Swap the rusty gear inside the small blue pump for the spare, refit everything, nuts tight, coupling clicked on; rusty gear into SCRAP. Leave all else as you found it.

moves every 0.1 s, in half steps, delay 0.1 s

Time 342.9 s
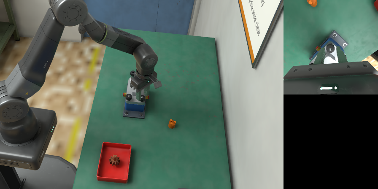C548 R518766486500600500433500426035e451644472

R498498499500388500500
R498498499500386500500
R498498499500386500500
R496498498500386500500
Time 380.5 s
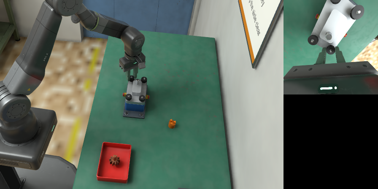C548 R505769517500600500410500456027e444646487

R498498499500610500500
R498498499501598498500
R498498499501558498500
R498496499500520500500
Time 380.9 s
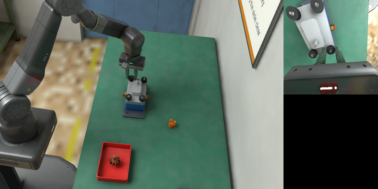C548 R505769517500600500406500533027e444646487

hold
hold
R498496499501500498510
R498496499501500498508
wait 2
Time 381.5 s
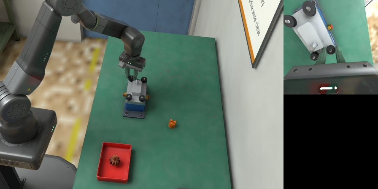C548 R505769517500600500409500542027e444646487

hold
hold
R499498497500488500500
R498496499500446500500
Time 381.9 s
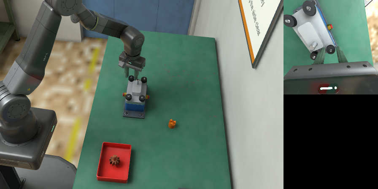C548 R505768517500600500409500541035e444646487

R498492499500404500500
R496490498500386500500
R497490496500382500500
R499490497500382500500
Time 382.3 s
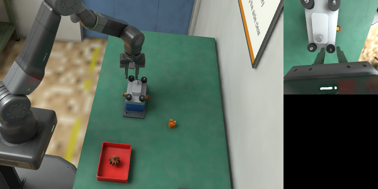C548 R505767517500600500402500482035e444645487

R499490497500382500500
R498494499500382500500
R498498499500384500500
R498500499500384500500
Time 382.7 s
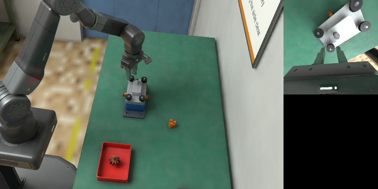C548 R505766517500600501452501412035e443645486

R499498497498382499500
R499498497498382499500
R496498498500382500500
R496498498500382500500
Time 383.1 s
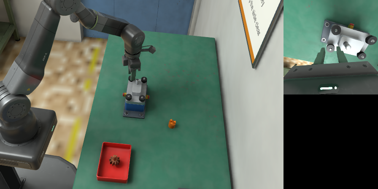C548 R505766517500600500537500407035e443645486

R498498499500382500500
R498498499500382500500
R498500499500384500500
R499502497500384500500
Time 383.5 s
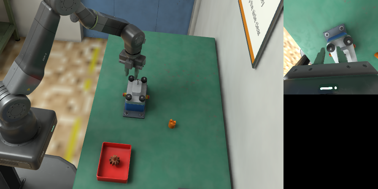C548 R505766517500600500596500471035e443645486

R499506497500382500500
R498506499501382498500
R498506499501382498500
R496506498500382500500
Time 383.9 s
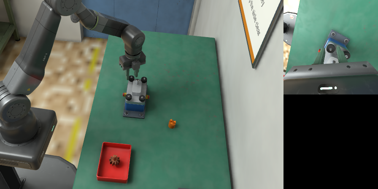C548 R505767517500600500583500555035e444645487

R497506496500394500500
R499502497500436500500
hold
R498498499
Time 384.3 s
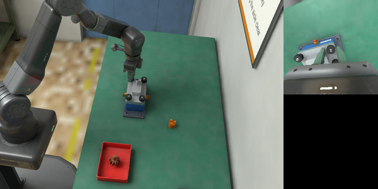C548 R505769517500600500526500596035e444646487

hold
R498498499501500498465
hold
R496498498500500500500
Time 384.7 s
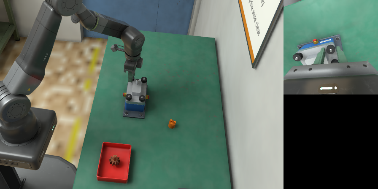C548 R505769517500600500525500597035e444646487

hold
hold
hold
R496498498500512500500
R496498498500552500500
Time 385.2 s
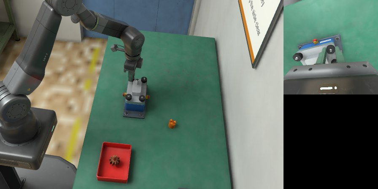C548 R505769517500600500526500596027e444646487

R498498499500594500500
R498498499500612500500
R498498499500614500500
R498498499500614500500
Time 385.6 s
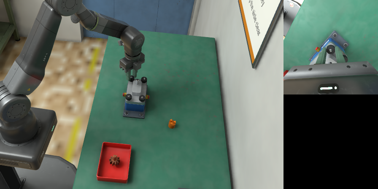C548 R505769517500600500582500558027e444646487

R498498499502614501500
R498498499502614501500
R498498499500614500500
R498498499500616500500
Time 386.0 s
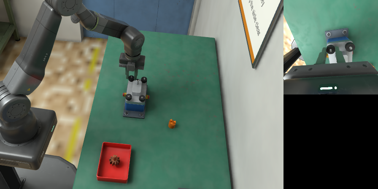C548 R505769517500600500597500476027e444646487

R498498499502616501500
R498498499502614501500
R496498498501616498500
R496498498501616498500
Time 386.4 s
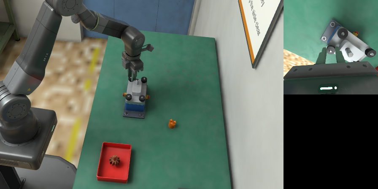C548 R505769517500600500545500411027e444646487

R496498498502614501500
R496498498502614501500
R496498498502616501500
R496498498502616501500
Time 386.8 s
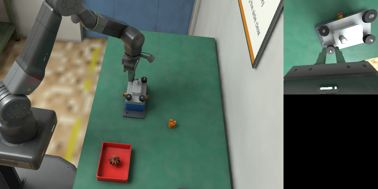C548 R505769517500600500461500408027e444646487

R496498498502608501500
R496498498500578500500
R496498498500552500500
R498498499501540498500
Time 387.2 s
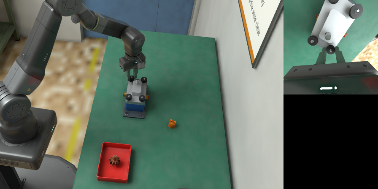C548 R505769517500600500412500453027e444646487

R498498499501538498500
R498498499500540500500
R498498499500538500500
R498498499500500500500
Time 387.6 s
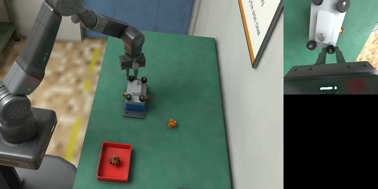C548 R505769517500600500402500479027e444646487

hold
hold
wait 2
R499498497500500500500
R499498497500514500500
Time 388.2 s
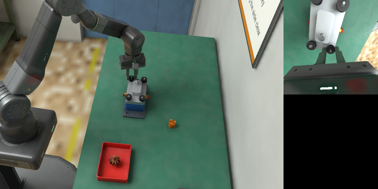C548 R505769517500600500403500476027e444646488

R499498497501526498500
R498498499501522498500
R498498499
hold
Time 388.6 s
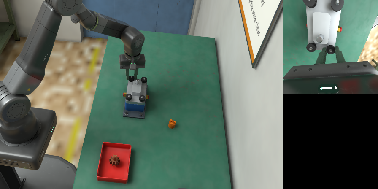C548 R505769517500600500401500488027e444646487

hold
R498498499502502501517
hold
R498498499500502500500
hold
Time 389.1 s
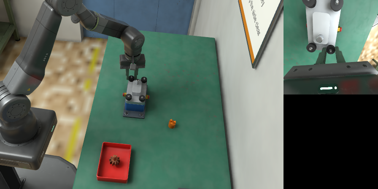C548 R505769517500600500401500488033e444646487

hold
hold
R497486496
R497466496
R504450491
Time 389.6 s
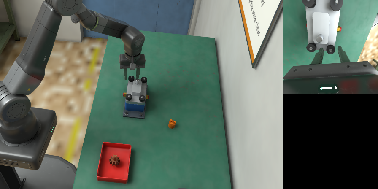C548 R505768517500600500401500489044e444646487

R519448478
R541458458
R564478433
R579498416
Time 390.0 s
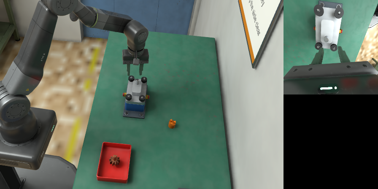C548 R510758512500600500401500489044e443642482

R583516411
R582530413
R580540414
R576548417
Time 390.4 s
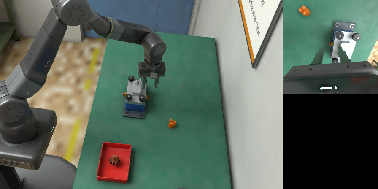C548 R528761494500600500401500489044e455648475

R575554419
R570556425
R565554431
R551544445
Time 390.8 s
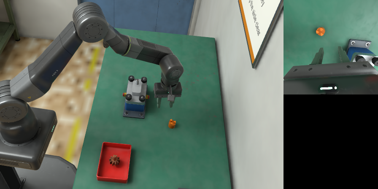C548 R544772476500600500401500489044e470659469

R534528461
R517512479
R504502491
hold
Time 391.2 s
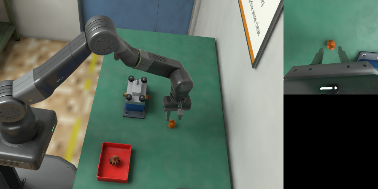C548 R553780467500600500401500489044e477667465

hold
hold
R496512500500502500500
R496526500
R496540498
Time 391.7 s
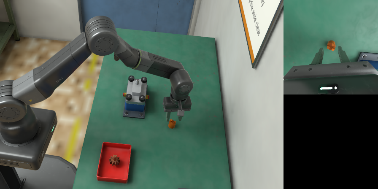C548 R553781467500600500401500490044e478667465

R498544499
R496536498
R498522499
R498508499
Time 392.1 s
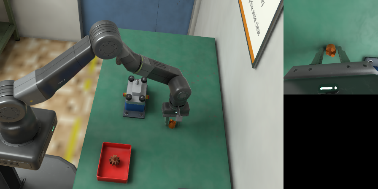C548 R553790467500600500401500490044e481672466

hold
hold
R498498499500500500460
R498498499500500500460
R498498499500500500460
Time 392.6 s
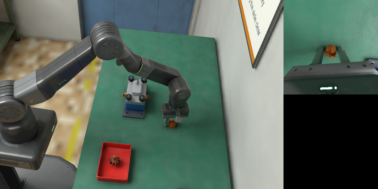C548 R553791467500600500401500490044e481673466

hold
R499498497500500500471
hold
R496494498
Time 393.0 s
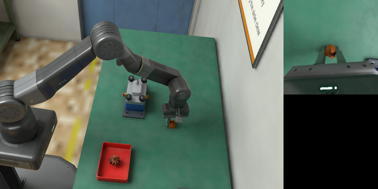C548 R553791467500600500401500490029e481673466

R496476500
R494454504
R478438518501494498500
R457430537500488500500
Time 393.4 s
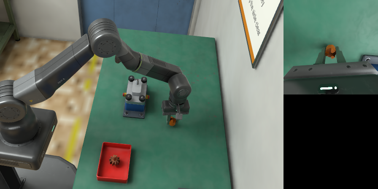C548 R552785468500600500401500489029e479670466

R438426554500482500500
R427426567500478500500
R421426571500478500500
R420430572499478502500
